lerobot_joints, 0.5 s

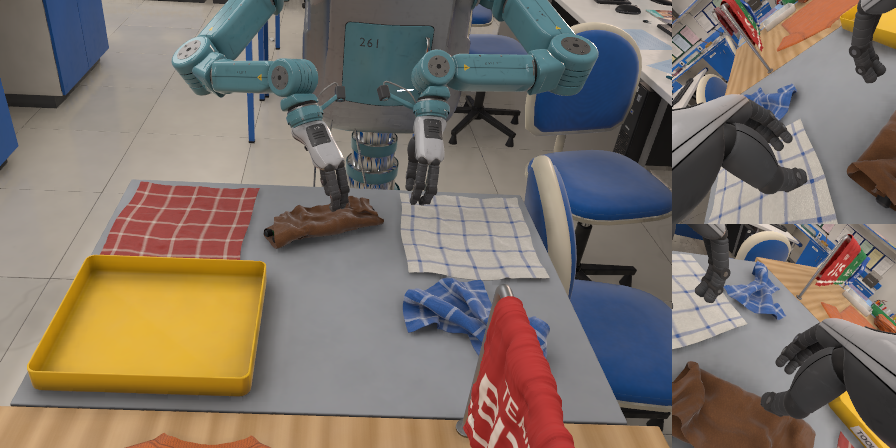R joints 61 35 -55 101 46 -66 36, 571 -112 94, 0 16 -99, 94 34 5, 37, tips 15 21 124, 21 73 125, 4 74 125. L joints 82 23 -86 105 34 -84 95, 541 37 95, 6 -14 -99, -99 -17 -4, 37, tips 15 -21 125, 21 -73 125, 4 -73 125. Torso joints 271. Base. Camera 1530 -127 685, -83 2 -56, -1 100 5
{"right_j1.pos": 61.4, "right_j2.pos": 35.1, "right_j3.pos": -55.5, "right_j4.pos": 100.6, "right_j5.pos": 46.2, "right_j6.pos": -66.4, "right_j7.pos": 36.3, "right_grip.pos": 39, "right_thumb_x.pos": 15.2, "right_thumb_y.pos": 20.7, "right_thumb_z.pos": 124.2, "right_index_x.pos": 21.3, "right_index_y.pos": 72.8, "right_index_z.pos": 125.0, "right_middle_x.pos": 4.3, "right_middle_y.pos": 73.5, "right_middle_z.pos": 124.8, "left_j1.pos": 81.6, "left_j2.pos": 23.0, "left_j3.pos": -86.1, "left_j4.pos": 104.5, "left_j5.pos": 34.4, "left_j6.pos": -84.3, "left_j7.pos": 94.9, "left_grip.pos": 39, "left_thumb_x.pos": 14.8, "left_thumb_y.pos": -20.6, "left_thumb_z.pos": 124.6, "left_index_x.pos": 21.2, "left_index_y.pos": -72.8, "left_index_z.pos": 125.4, "left_middle_x.pos": 4.1, "left_middle_y.pos": -72.7, "left_middle_z.pos": 125.1, "t1.pos": 270.6, "forward.pos": 0.0, "left.pos": 0.0, "turn_left.pos": 0.0}

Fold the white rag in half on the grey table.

{"right_j1.pos": 62.5, "right_j2.pos": 22.6, "right_j3.pos": -60.4, "right_j4.pos": 100.0, "right_j5.pos": 30.5, "right_j6.pos": -78.8, "right_j7.pos": 52.8, "right_grip.pos": 39, "right_thumb_x.pos": 15.3, "right_thumb_y.pos": 20.7, "right_thumb_z.pos": 123.9, "right_index_x.pos": 21.3, "right_index_y.pos": 72.9, "right_index_z.pos": 124.9, "right_middle_x.pos": 4.3, "right_middle_y.pos": 73.6, "right_middle_z.pos": 124.8, "left_j1.pos": 80.9, "left_j2.pos": 38.2, "left_j3.pos": -85.8, "left_j4.pos": 110.8, "left_j5.pos": 36.8, "left_j6.pos": -76.9, "left_j7.pos": 84.4, "left_grip.pos": 39, "left_thumb_x.pos": 14.7, "left_thumb_y.pos": -20.5, "left_thumb_z.pos": 124.7, "left_index_x.pos": 21.2, "left_index_y.pos": -72.9, "left_index_z.pos": 125.4, "left_middle_x.pos": 4.2, "left_middle_y.pos": -72.8, "left_middle_z.pos": 125.0, "t1.pos": 270.4, "forward.pos": 0.0, "left.pos": 0.0, "turn_left.pos": 0.0}
